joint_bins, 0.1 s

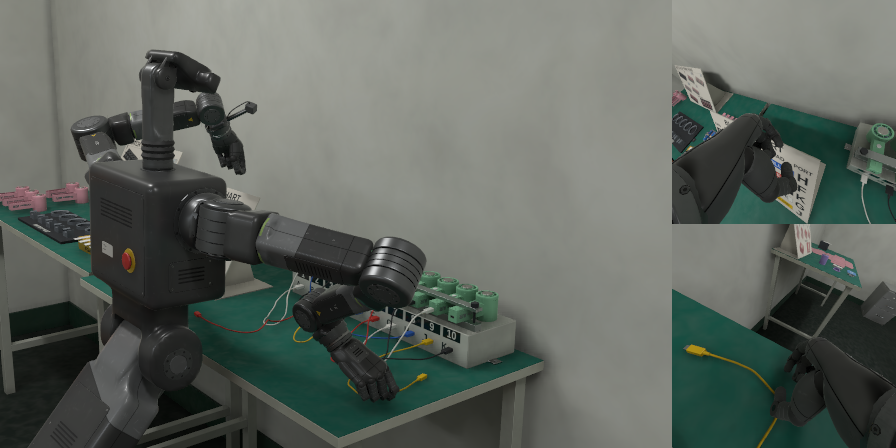R joints 83 64 -130 137 -154 98 1, 301 -344 9, 34 4 -94, 10 -100 0, 14, tips 17 26 107, 18 66 108, 6 43 74, -10 40 66, -22 39 59. L joints 137 75 -117 105 -103 83 -97, 472 426 321, 15 -26 -96, -65 -75 10, 13, tips 17 -27 107, 17 -67 108, 7 -43 74, -10 -40 66, -22 -40 59. Torso joints 297. Base. Camera -777 -1542 776, 61 76 -25, 78 -62 1

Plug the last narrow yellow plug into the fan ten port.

131 126 132 124 132 126 124 33 128 128 128 128 128 128 128 128 128 128 128 128 128 128 128 128 128 128 128 128 128 128 36 128 128 128 128 128 128 128 128 128 128 128 128 128 128 128 128 128 128 128
